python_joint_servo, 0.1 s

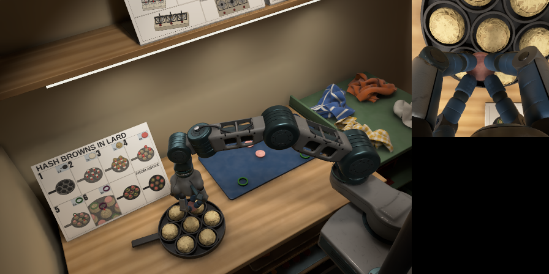R joints -6 -57 53 53 0 74 18, 459 478 109, 0 0 -100, 71 71 0, 21, tips 0 -19 158, 20 0 158, 0 21 158, -20 0 158. Torso joints 578. Base. Camera -227 685 1024, 69 -30 -66, -47 -88 -9
arm.servo_j([-0.109, -0.991, 0.932, 0.926, -0.002, 1.285, 0.313])
arm.gripper.move(0.021)
arm.move_thumb(0.000, -0.019, 0.158)
arm.move_index(0.020, 0.000, 0.158)
arm.move_middle(0.000, 0.021, 0.158)
arm.move_ring(-0.020, 0.000, 0.158)
torso.move(0.578)
base.move(0.000, 0.000, 0.000)

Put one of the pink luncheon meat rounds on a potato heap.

arm.servo_j([-0.201, -0.976, 0.947, 0.900, -0.009, 1.294, 0.397])
arm.gripper.move(0.006)
arm.move_thumb(0.000, -0.014, 0.155)
arm.move_index(0.011, 0.000, 0.154)
arm.move_middle(0.000, 0.012, 0.154)
arm.move_ring(-0.011, 0.000, 0.154)
